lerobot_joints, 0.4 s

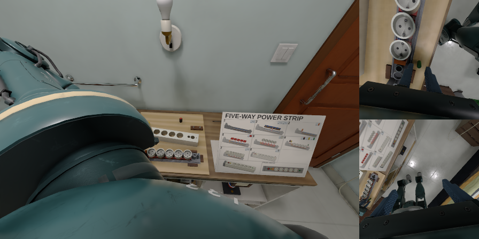R joints 134 48 -104 111 -57 98 -118, 367 -196 438, 0 0 -100, 0 -100 0, 110. L joints 39 107 -101 140 44 -44 6, 137 383 64, 0 0 -100, -72 -69 0, 29. Torso joints 451. Base. Head 47 45. Camera 85 60 602, 48 52 -70, 73 -68 0
{"right_j1.pos": 133.7, "right_j2.pos": 48.5, "right_j3.pos": -104.2, "right_j4.pos": 111.5, "right_j5.pos": -56.6, "right_j6.pos": 97.7, "right_j7.pos": -118.3, "right_grip.pos": 100, "left_j1.pos": 39.4, "left_j2.pos": 106.5, "left_j3.pos": -101.0, "left_j4.pos": 139.6, "left_j5.pos": 43.6, "left_j6.pos": -44.0, "left_j7.pos": 5.8, "left_grip.pos": 26, "t1.pos": 450.8, "forward.pos": 0.0, "left.pos": 0.0, "turn_left.pos": 0.0, "pan.pos": 47.2, "tilt.pos": 44.6}

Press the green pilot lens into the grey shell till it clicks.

{"right_j1.pos": 133.7, "right_j2.pos": 48.5, "right_j3.pos": -104.2, "right_j4.pos": 111.5, "right_j5.pos": -56.6, "right_j6.pos": 97.7, "right_j7.pos": -118.3, "right_grip.pos": 100, "left_j1.pos": 38.7, "left_j2.pos": 101.9, "left_j3.pos": -103.5, "left_j4.pos": 135.9, "left_j5.pos": 39.2, "left_j6.pos": -42.6, "left_j7.pos": 9.8, "left_grip.pos": 26, "t1.pos": 450.8, "forward.pos": 0.0, "left.pos": 0.0, "turn_left.pos": 0.0, "pan.pos": 47.2, "tilt.pos": 44.6}
